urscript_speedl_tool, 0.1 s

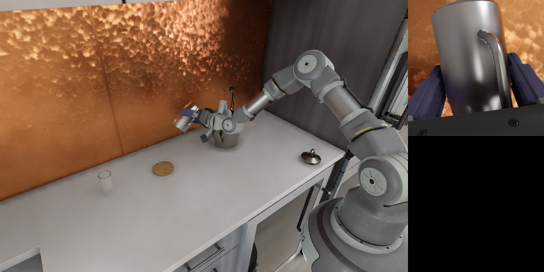R -66 528 937, -81 16 57, -48 -73 -48, 73. Camera 751, 0 56 83, 100 0 0

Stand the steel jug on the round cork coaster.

speedl(in_tool([0.139, 0.068, 0.051, 0.03, 0.20, -0.67]), a=5)
rq_move(85)
